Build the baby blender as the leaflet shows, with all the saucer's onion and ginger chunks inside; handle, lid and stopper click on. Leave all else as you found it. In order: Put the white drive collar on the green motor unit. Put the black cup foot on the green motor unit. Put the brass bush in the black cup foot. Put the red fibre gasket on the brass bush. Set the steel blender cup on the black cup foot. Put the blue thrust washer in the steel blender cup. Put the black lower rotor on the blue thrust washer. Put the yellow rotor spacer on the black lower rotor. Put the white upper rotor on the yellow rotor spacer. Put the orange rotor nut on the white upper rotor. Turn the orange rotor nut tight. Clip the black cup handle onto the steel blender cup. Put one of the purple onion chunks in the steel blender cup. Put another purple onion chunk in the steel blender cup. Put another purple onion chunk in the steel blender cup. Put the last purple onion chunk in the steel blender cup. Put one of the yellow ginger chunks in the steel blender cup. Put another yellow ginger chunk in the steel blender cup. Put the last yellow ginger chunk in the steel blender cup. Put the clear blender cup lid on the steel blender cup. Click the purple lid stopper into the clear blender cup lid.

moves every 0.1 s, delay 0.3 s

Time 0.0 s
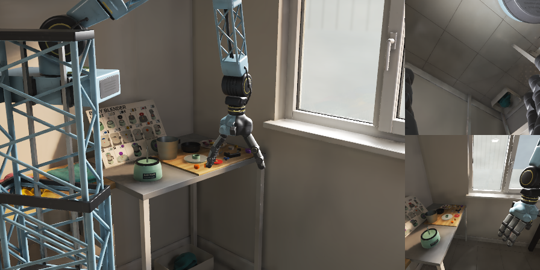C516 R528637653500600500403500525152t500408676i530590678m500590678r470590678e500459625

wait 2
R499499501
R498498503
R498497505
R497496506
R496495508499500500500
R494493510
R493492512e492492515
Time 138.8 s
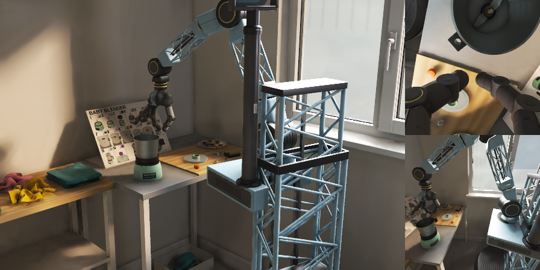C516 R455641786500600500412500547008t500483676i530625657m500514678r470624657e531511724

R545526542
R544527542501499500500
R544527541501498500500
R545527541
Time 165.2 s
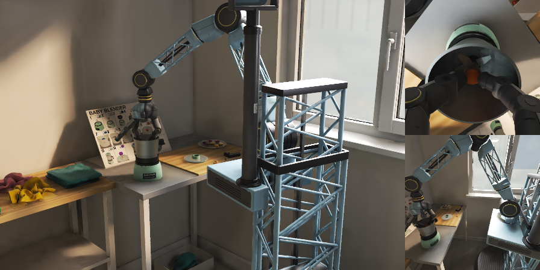C516 R434649765500600500401500488013t500481676i530625657m500517678r470625657e529518740

R501500501499452500500
R501501501499453500500
R500501500500453500500
R500500500500453500500
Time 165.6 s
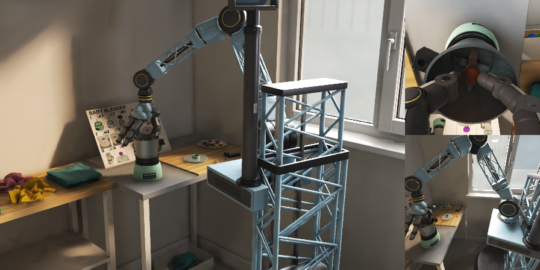C516 R435649765500600500433500426013t500481676i530625657m500517678r470625657e533521748

R501500501500453500500
R501500501500452500500e509516525
R500500500500452499500
R500501501500453500500
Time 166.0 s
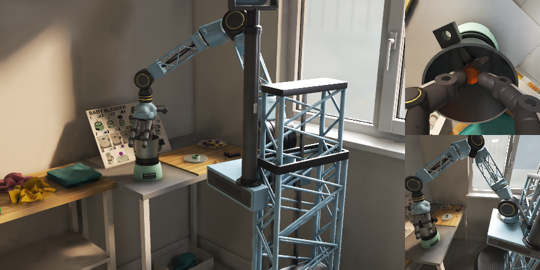C516 R435649765500600500505500400013t500481676i530625657m500517678r470625657e537525757

R500501501499453500500
R500500500499453500500
R499500501500453500500
R499500500500459500500
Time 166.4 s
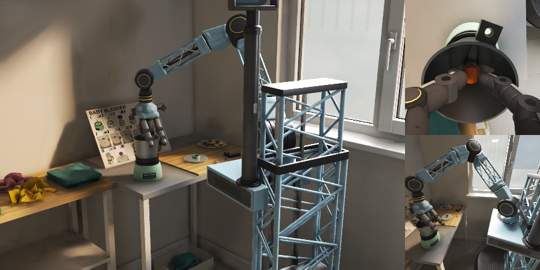C516 R435649766500600500569500428013t500481676i530625657m500517678r470625657e541533768

R500501500500468500500e504518518
R500503500500481500500
R500504500
R500504500
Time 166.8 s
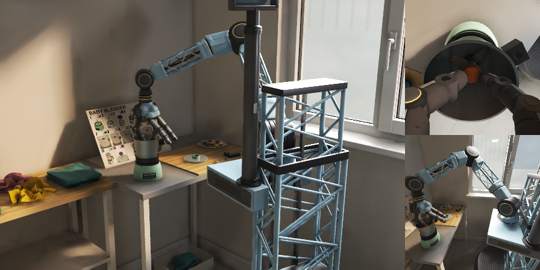C516 R435649766500600500597500474013t500481676i530625657m500517678r470625657e543541776

R500504500
hold
Rt500502501m500499500
Rt500504501
